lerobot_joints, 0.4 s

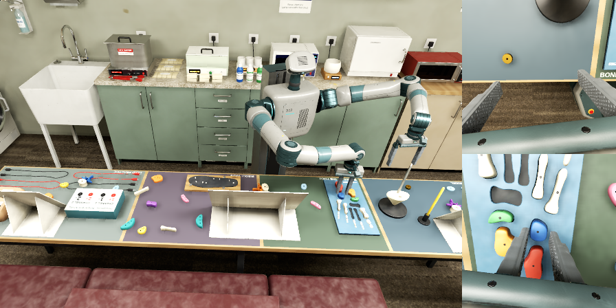R joints 94 7 -97 95 -87 83 -64, 549 73 47, 0 0 -100, -47 -88 0, 35. L joints 125 59 -122 105 106 -85 26, 564 400 166, 0 0 -100, -24 -97 0, 128. Torso joints 586. Base. Camera 1439 -879 1178, -74 28 -61, 34 94 2
{"right_j1.pos": 93.8, "right_j2.pos": 7.2, "right_j3.pos": -96.9, "right_j4.pos": 95.3, "right_j5.pos": -87.3, "right_j6.pos": 83.4, "right_j7.pos": -64.4, "right_grip.pos": 27, "left_j1.pos": 125.1, "left_j2.pos": 58.7, "left_j3.pos": -121.9, "left_j4.pos": 104.7, "left_j5.pos": 106.4, "left_j6.pos": -84.5, "left_j7.pos": 26.5, "left_grip.pos": 100, "t1.pos": 586.1, "forward.pos": 0.0, "left.pos": 0.0, "turn_left.pos": 0.0}

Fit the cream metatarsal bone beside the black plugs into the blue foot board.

{"right_j1.pos": 96.5, "right_j2.pos": 17.7, "right_j3.pos": -96.0, "right_j4.pos": 108.3, "right_j5.pos": -85.5, "right_j6.pos": 84.2, "right_j7.pos": -59.0, "right_grip.pos": 31, "left_j1.pos": 125.1, "left_j2.pos": 58.7, "left_j3.pos": -121.9, "left_j4.pos": 104.8, "left_j5.pos": 106.4, "left_j6.pos": -84.5, "left_j7.pos": 26.5, "left_grip.pos": 100, "t1.pos": 586.2, "forward.pos": -0.2, "left.pos": 0.0, "turn_left.pos": 0.0}
